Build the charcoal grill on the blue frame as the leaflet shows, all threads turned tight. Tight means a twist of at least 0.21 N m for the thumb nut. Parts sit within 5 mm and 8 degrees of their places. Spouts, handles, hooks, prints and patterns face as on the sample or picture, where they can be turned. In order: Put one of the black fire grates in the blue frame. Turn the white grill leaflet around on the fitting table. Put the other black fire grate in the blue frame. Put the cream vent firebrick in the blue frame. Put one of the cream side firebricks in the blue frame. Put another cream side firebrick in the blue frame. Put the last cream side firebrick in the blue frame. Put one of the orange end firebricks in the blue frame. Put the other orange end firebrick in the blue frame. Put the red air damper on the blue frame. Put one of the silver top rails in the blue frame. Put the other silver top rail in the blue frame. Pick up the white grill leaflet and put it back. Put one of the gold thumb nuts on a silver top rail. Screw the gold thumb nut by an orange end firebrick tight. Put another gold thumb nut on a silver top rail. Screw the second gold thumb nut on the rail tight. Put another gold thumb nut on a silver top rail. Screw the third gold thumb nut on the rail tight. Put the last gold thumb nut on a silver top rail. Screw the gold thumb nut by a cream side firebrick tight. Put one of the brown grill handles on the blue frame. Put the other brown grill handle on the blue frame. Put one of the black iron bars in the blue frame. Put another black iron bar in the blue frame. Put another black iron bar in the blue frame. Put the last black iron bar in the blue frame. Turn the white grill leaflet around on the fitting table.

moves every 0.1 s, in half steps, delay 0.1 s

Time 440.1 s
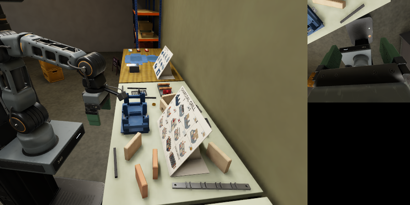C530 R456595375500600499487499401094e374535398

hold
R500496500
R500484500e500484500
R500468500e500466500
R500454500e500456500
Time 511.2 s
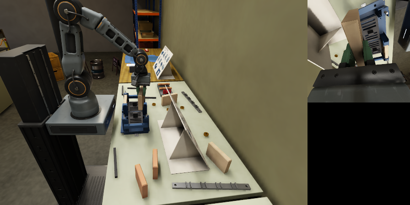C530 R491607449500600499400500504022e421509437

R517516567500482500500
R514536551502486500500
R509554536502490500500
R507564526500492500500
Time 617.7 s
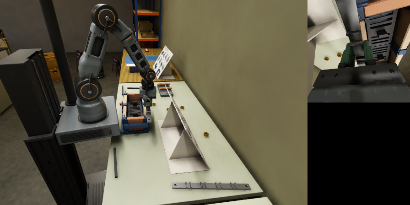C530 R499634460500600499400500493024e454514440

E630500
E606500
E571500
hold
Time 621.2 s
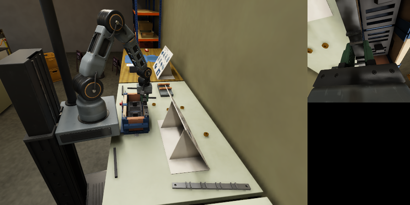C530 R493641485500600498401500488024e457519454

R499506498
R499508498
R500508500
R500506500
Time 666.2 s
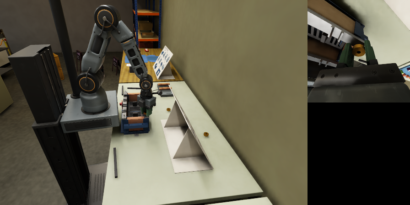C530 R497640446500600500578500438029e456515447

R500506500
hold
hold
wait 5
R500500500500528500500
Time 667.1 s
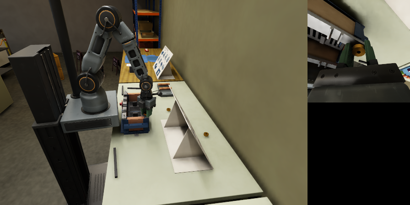C530 R497641446500600500578500438029e458516447

R500500500500560500500
R500500500500586500500
R500500500500602500500
R500500500500610500500
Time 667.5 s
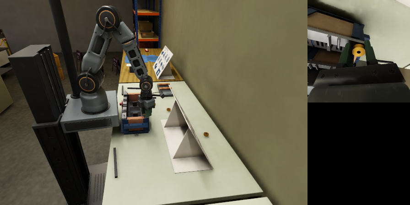C530 R497641446500600499550500413029e458516447

R500500500500610500500
R500500500500610500500
R500500500500610500500
R500498500500610500500
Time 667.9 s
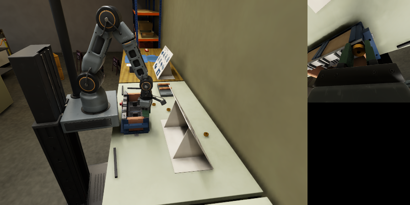C530 R497641446500600499472499404029e458516447

R500498500500610500500
R500498500500612500500
R500498500500612500500
R500498500500610500500
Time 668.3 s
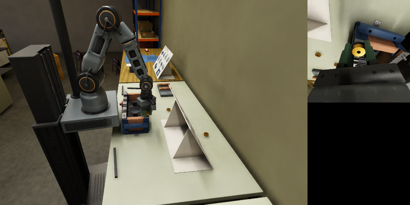C530 R497641446500600500411499454029e458516447

R500498500500610500500
R500498500500610500500
R502498500500610500500
R502498500500612500500
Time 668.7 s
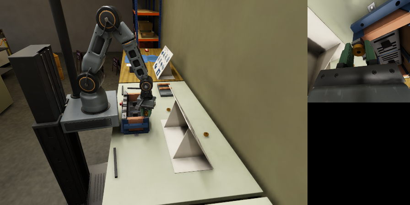C530 R497642446500600500406500533029e458516447

R502498500500608500500
R502498500500594500500
R502498500500576500510
R502498500500546500508
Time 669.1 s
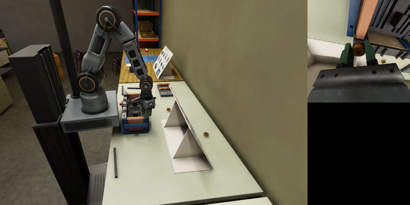C530 R497642446500600500455500589029e458516447

hold
hold
hold
hold
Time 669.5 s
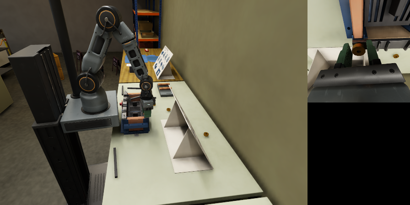C530 R497641446500600500474500596037e458516447

R498500500500496500500
R498500500500472500500
R500500500500442500500
R500500500500418500500
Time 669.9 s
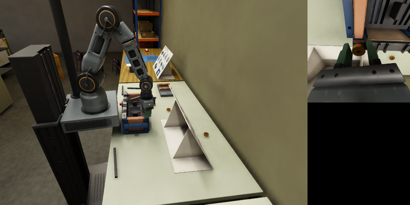C530 R497641446500600500460500592037e458516447

R500500500500402500500
R500500500500394500500
R500500500500392500500
R500500500500392500500
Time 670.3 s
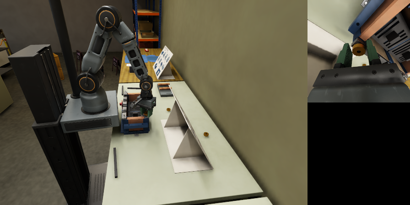C530 R497641446500600500410500543037e458516447

R500500500500394500500
R500500500500394500500
R500500500500392500500
R500500500500392500500
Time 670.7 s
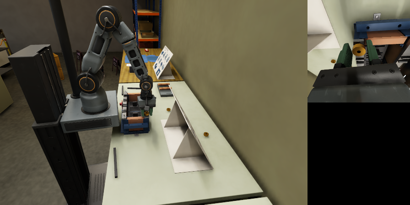C530 R497641446500600500403500476037e458516447

R500500500500394500500
R500500500500394500500
R500500500500392500500
R500500500500392500500
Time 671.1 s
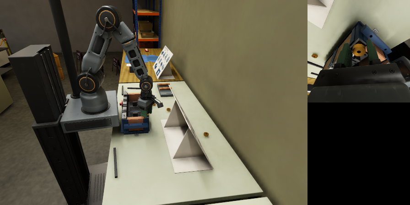C530 R497641446500600500457500410037e458516447

R500500498500394500500
R500500498500394500500
R500500500500392500500
R500500500500392500500
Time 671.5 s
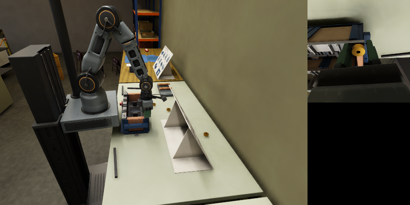C530 R497641446500600500534500406037e458516446

R500500500500392500500
R500500500500394500500
R500500500500394500500
R500500500500392500500
